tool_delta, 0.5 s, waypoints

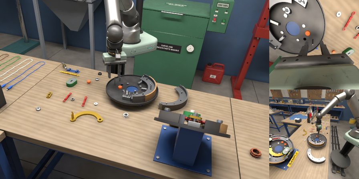R -65 598 1008, 0 100 0, -95 0 -32, 40. Base. Camera 1507, 4 56 83, 100 -7 0

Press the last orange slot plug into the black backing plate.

R413587503500500572500 B500500500
